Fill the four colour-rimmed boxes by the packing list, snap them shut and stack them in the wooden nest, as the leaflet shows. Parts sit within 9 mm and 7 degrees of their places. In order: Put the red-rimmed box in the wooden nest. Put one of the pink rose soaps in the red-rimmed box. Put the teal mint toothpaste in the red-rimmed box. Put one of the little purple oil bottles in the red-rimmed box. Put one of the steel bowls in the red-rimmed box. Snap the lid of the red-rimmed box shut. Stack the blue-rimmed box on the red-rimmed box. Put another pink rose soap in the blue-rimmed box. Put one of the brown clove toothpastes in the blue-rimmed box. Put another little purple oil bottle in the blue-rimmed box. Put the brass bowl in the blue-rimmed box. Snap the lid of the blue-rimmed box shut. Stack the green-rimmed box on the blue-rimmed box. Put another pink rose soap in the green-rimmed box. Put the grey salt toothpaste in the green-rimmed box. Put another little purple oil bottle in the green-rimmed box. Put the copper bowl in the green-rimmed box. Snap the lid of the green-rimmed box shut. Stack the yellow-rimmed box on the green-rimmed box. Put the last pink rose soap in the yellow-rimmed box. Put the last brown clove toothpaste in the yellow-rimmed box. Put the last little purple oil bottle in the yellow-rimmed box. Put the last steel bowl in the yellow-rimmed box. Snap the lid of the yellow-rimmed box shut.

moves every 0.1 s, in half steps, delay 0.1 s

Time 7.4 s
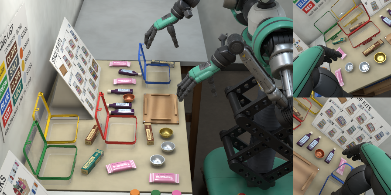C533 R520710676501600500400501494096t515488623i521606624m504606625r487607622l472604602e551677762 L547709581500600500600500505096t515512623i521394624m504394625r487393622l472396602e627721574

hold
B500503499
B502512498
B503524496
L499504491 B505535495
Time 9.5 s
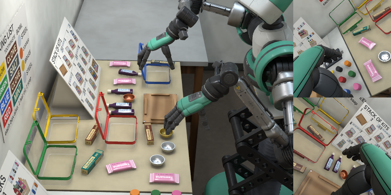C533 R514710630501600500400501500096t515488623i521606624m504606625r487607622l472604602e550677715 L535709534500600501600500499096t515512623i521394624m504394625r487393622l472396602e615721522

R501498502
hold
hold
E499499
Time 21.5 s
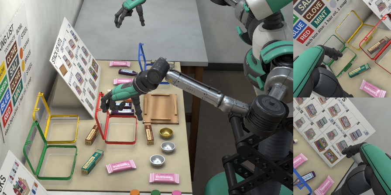C533 R485711730492600497406491467096t515488623i523606624m506606625r490540566l479539560e590685766 L484711560492600503593508465096t515512623i523394624m506394625r490460566l479461560e587689523

L506516518502496504500t500498501i500504501m500502500r499500500
L506520522502496504500t500495501i500504500m500504500r499500500
L506522524502494504500m500504499r500500501
L506522526500494504500t500495501i501504500m500504500r501500500
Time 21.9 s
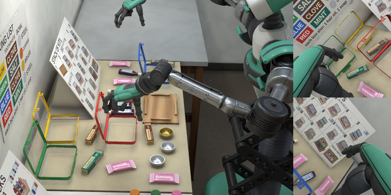C533 R485711730492600497406491467096t515488623i523606624m506606625r490540566l479539560e590685766 L485714564489599504594511468095t515509624i523400626m506397626r489460566l478461559e589690522

L508522526500494504500t500497500m500505500l501500500
L508522524502494504500i500504500m500505500
L506520524502494504500i500503500m500505500
L506520524502496504500t500499500i500501500m500502500
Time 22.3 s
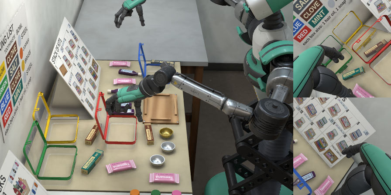C533 R485711730492600497406491467096t515488623i523606624m506606625r490540566l479539560e590685766 L486719569486599504595515473084t515504625i524405626m506404625r490460566l479461559e591692521

L506522524502496504500t500488501i500506500m500507500r500499498l500500498
L506522524500494504500t500498500i500504500m500505500r499500500l500500501
L506520526500494504500t500495499i500503500m500505500l500500501
L508520526502494504500t500502499i500501500r500500501l500500501
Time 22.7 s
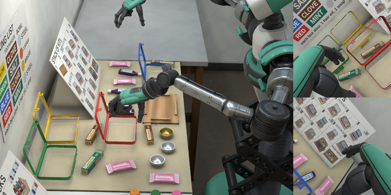C533 R485711730492600497406491467096t515488623i523606624m506606625r490540566l479539560e590685766 L487723574483598504596518477071t515496626i524410626m506410625r490460565l479461558e591693521

L508522524502494504500t500489500i499507500m500508499r500499498l500500498
L506522524500494504500t500500499i500504500m500504500r501500500l501500500
L506522526500496504500t500496499i500504499m500504500r500500501l500500501
L506522526500496504500i500504500m500504501
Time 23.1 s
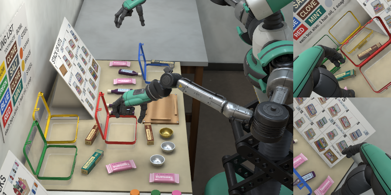C533 R485711730492600497406491467096t515488623i523606624m506606625r490540566l479539560e590685766 L489728579479598504596521481061t515492625i523415626m506416625r490459565l479461558e591694521

L506522524502494504500t500495500i500505500
L508522524502494504500t500495500i500505500m500505500
L508520524500494504500t500495500i500504500
L506520526500494504500t500495500i500505500m500505500
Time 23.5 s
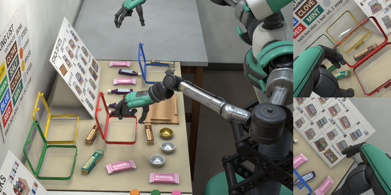C533 R485711730492600497406491467096t515488623i523606624m506606625r490540566l479539560e590685766 L490733585476597504596524486053t515489624i523420625m506421626r490460566l478461560e590696522

L506522526500494504500t500495500
L506522524500496504500t500496500i500505500m500505500
L506522524500496504500t500496500
L508522524500494504500t500496500i500505500m500504500
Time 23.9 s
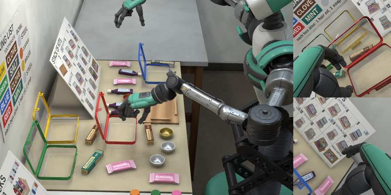C533 R485711730492600497406491467096t515488623i523606624m506606625r490540566l479539560e590685766 L491737590473596503596527490042t515483624i523426625m506426626r490460566l478461560e588698523

L508522524500494504500t500496500
L506522526500494504500t500496500i500505500m500505500
L506522526500494504500t500496500
L506522524500494504500t500496500i500505500m500505500e484508510
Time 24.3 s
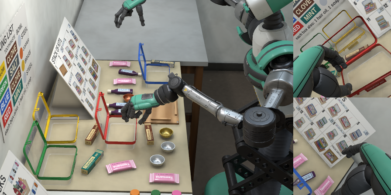C533 R485711730492600497406491467096t515488623i523606624m506606625r490540566l479539560e590685766 L492742595470595502595531494033t515479624i523431625m506431626r490460566l478461560e585701525

L506520522500494504500t500496500
L506518522500496504500t500496500i500503500m500503500
L506516518498496504500t500496500
L504512514t500496500
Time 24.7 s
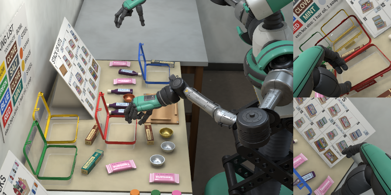C533 R485711730492600497406491467096t515488623i523606624m506606625r490540566l479539560e590685766 L493746600467594501594533498023t515474624i523436625m506436626r490460566l478461560e582704527

L502506508t500494499i500503499m500504499r500500499l501500499
Lt500490497i500506498m500506498r500500497l501500497
Lt499500500i501500500m501500500r500501500l501500500
Lt499503501i500497501r500500501l500500501
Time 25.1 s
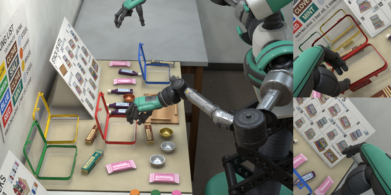C533 R485711730492600497406491467096t515488623i523606624m506606625r490540566l479539560e590685766 L494748602465594500594535499012t516467623i523440624m506440624r490460565l479461559e581705528

L500502502
L502518508
L506536514502502500500
L506540510
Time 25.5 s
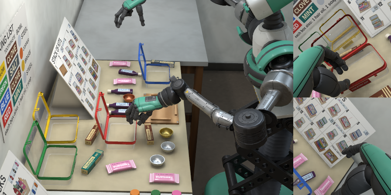C533 R485711730492600497406491467096t515488623i523606624m506606625r490540566l479539560e590685766 L494750603465594500594535499017t515469624i523437625m507438625r490460566l479461560e580706529

L502536504
L502530500
L502522500t500497500i500503500m500503500
L500514500t500495500i500505500m500505500
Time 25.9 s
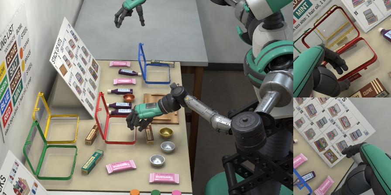C533 R485711730492600497406491467096t515488623i523606624m506606625r490540566l479539560e590685766 L494758604465594501594535499017t515469624i523437625m507438625r490460566l479461560e580709530

L500506500i500505500m500505500
Lt500496500i500505500m499505500
Lt500496500i500505500m499505500
Lt500496500i500505500m500506500
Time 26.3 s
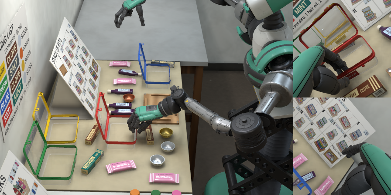C533 R485711730492600497406491467096t515488623i523606624m506606625r490540566l479539560e590685766 L494760604465594501594535499007t515465624i523443626m507443625r490460566l479461560e580710530

Lt500496500i500505500m500505500
Lt500499499i500501499m500501499
L500498500t501491497i499504498m499504497r500500498l500500499
L500486500t502483493i498507496m499507495r500500497l501500497
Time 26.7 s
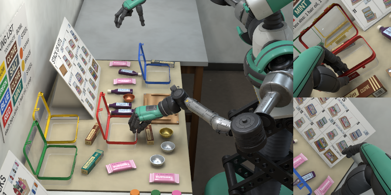C533 R485711730492600497406491467096t515488623i523606624m506606625r490540566l479539560e590685766 L494759604465594501594535499001t515463625i524447626m506447626r490460566l479461560e580710530

L500470502t503480492i498509496m499509495r500500497
L506454510r500500497l501499497
L518450524t502483493i498510496m500510495r500500497e488482502
L536462548500500498500r500500497l500500498
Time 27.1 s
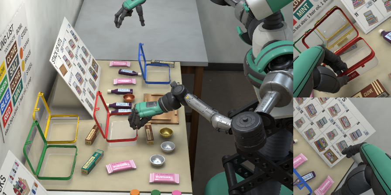C533 R485711730492600497406491467096t515488623i523606624m506606625r490540566l479539560e590685766 L495754605465594501594535499000t515460623i524447625m505447625r490460563l479461556e580709530

L550482568r500500497l500500498
L559494578
L561498580r500499497l500499498
L559500578e456522550
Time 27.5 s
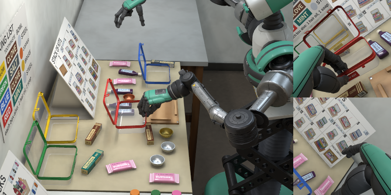C533 R485711730492600497406491467096t515488623i523606624m506606625r490540566l479539560e590686766 L505749617466594501594534499000t515460623i524447625m507447625r490460559l479460554e574710534

L559502578500500498500e452520558
L561500578r499499499l500499499e454524566
L561500578e456528574
L556502576e463526578
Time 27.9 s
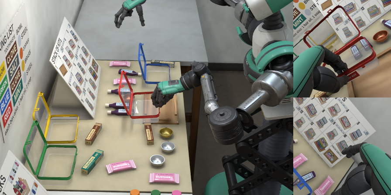C533 R485711730492600497406491467096t515488623i523606624m506606625r490540566l479539560e589686766 L518749634467594501594533499000t515460623i524447625m507447625r490459557l478459552e564715546

L552502570r500499499l500500499e469526578
L544500556e476520566
L534502542500498498500e484514552
L518500524e492506530
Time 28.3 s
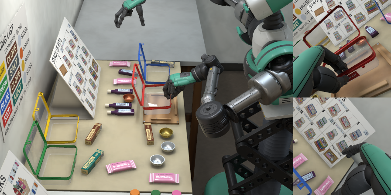C533 R485711730492600497406491467096t515488623i523606624m506606625r490540566l479539560e589686766 L529750648467594501594533499000t515460623i524447625m507447625r490458556l478459551e558720562

L506498508500500500500e498502510
hold
hold
hold
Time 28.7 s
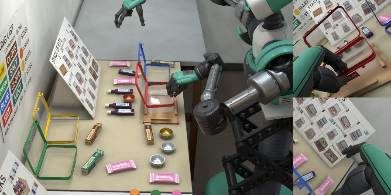C533 R485711730492600497406491467096t515488623i523606624m506606625r490540566l479539560e590686766 L532750651467594501595533500000t515460623i524447625m507447625r490458556l478459551e557721566

hold
L506504494500500510500
L510510488500500518500
L508512490500498514500
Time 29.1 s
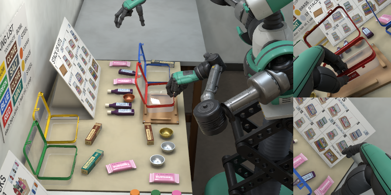C533 R485711730492600497406491467096t515488623i523606624m506606625r490540566l479539560e590685766 L532750651465594501594535500000t515460623i524447625m507447625r490458556l478459551e557721565

L502512496t503483493m498511494r500499500
L500514500498500502500
L500518500
L502520500
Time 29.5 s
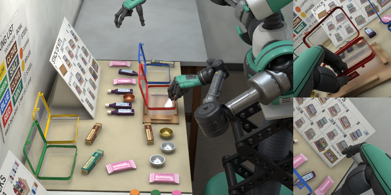C533 R485711730492600497406491467096t515488623i523606624m506606625r490540566l479539560e590685766 L532753650459591501591541500000t515460623i524447625m506447625r490457556l478459551e558722564

L502518500
L500512500
L500510500
Le498496500
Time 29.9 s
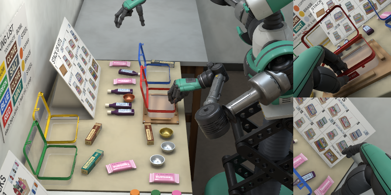C533 R485711730492600497406491467096t515488623i523606624m506606625r490540566l479539560e590685766 L533756650459591501591541500000t515460624i524447625m505447625r490457556l478459551e558724564

hold
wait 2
Lt501491497i499505498m500505497
Lt501500500i500501500m500501500
Lt500501500i500499500m500499500
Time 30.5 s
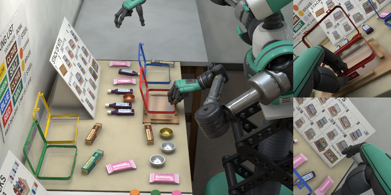C533 R485711730492600497406491467096t515488623i523606624m506606625r490540566l479539560e590685766 L533757650459591501591541500000t515461624i524447625m505447625r490457556l478459551e558723564

Lt500501500i500498500m500498500
Lt500501500i500498500
Lt500502500i500497500m500497500
Lt500506500i500494500m500494500r500502503l500501503
Lt500506500r500501503
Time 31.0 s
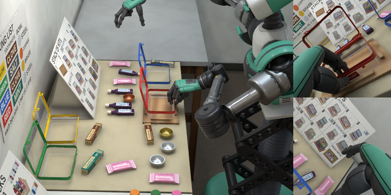C533 R485711730492600497406491467096t515488623i523606624m506606625r490540566l479539560e590685766 L533757650459591501591541500004t515463624i524444625m505444626r490457556l478459551e558723564

Lt500503500i499496500m501496500r500502506l501502506
Lr500500504
L500486500r500500504l500500503
L500460500r500500502l500500502
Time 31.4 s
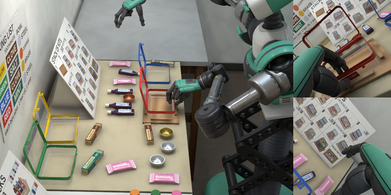C533 R485711730492600497406491467096t515488623i523606624m506606625r490540566l479539560e590685766 L533757650459591501591541500015t515468624i524439625m506438626r490459562l478461557e558723564

L500450494500496498500t500502500i500498500m500498499r500500502
L498464484500490496500
L496478476500486496500m500499500r500501501l501500501
L496482472500486496500r500501501
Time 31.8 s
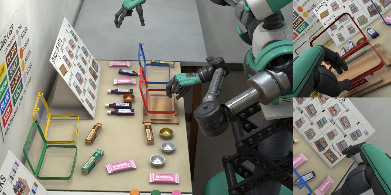C533 R485711730492600497406491467096t515488623i523606624m506606625r490540566l479539560e590685766 L532749648460592499592540503018t515469624i523437625m506437625r490459564l478461559e557722564

L498482476502486496500r500501501e484464496
L496482472502484496500t500502500i500498500m500498500e462400498
L490488442500472492500e470382482
L487494410502460488500t500503500i500497500m500497500e496402462
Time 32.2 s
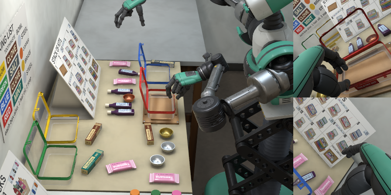C533 R485711730492600497406491467096t515488623i523606624m506606625r490540566l479539560e590686766 L532746642463593496592537513019t515470624i523436625m506436625r490460566l479461559e554712563

L487500396504456488500t500503500i500497500m500497500e514430446
L487502392504456488500e526454440
L487504392504456486500t500503500i500497500m500497500e536472438
L487506394504454488500e538468440
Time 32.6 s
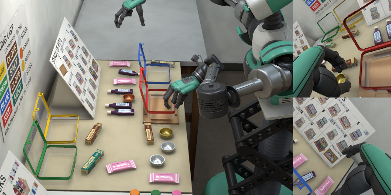C533 R485711730492600497406491467096t515488623i523606624m506606625r490540566l479539560e590686766 L529746621472595489586530541026t514474624i524432625m506432625r490460566l479461559e556696552

L485506394506454490500t501504500i500497500m500497500e542456444
L487506392506456490500e548452444
L487506392508456490500t500504500i500496500m500496500e554470444
L487508392508456490500e558496444
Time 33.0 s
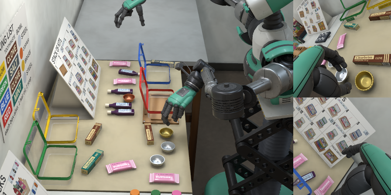C533 R485711730491600497406491467096t515488623i523606624m506606625r490540566l479539560e590685766 L526747598484598486570521568033t515477624i524429625m506429625r490460566l479461559e565688539

L487508392508456492500t500504500i500496500m500496500e558504450
L487506392510456494500i500498500m500498500e560506454
L487506392510456494500t500504500i500497500m500497500e556506462
L487506392510456496500t500502500e552506468
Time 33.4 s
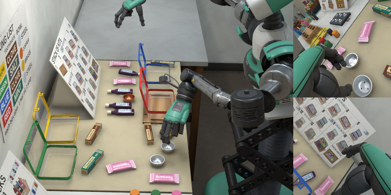C533 R485711730492600497406491467096t515488623i523606624m506606625r490540566l479539560e590686766 L524749575494599490545511589042t515481624i524425625m506425625r490460566l479461559e578688528

L489506394508458498500t500503500i500496500m500496500e548506474
L491506400508460498500i500498500m500498500e540506480
L491504418508468498500t500503500i500497500m500497500
L494506438506476498500
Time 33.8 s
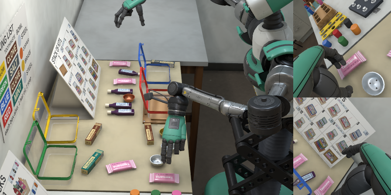C533 R485710730491600497406491467096t515488623i523606624m506606625r490540566l479539560e590685766 L521751553499600497515503599048t515485624i524421625m506421625r490460566l479461559e588689522

L496502466502486500500
L500500488
hold
hold
